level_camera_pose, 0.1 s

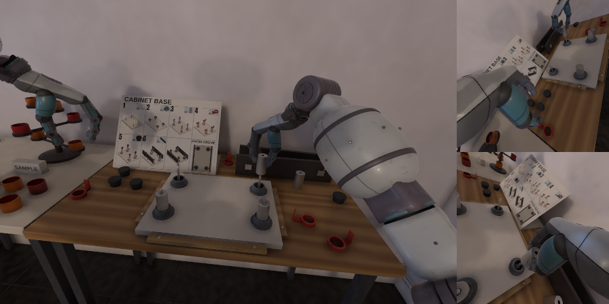R 127 294 582, 0 100 1, -61 -1 79, 21, tips 21 38 153, 34 81 154, 8 79 154. L -407 217 520, 0 100 -1, -70 0 -71, 52, tips 21 -22 154, 34 -94 155, 9 -94 154. Camera 436, 2 43 90, 100 -5 0
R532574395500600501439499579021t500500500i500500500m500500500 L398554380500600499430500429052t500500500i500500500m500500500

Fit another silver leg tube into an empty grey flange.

R532580395500600501439499579006t502529490i498484495m500486494
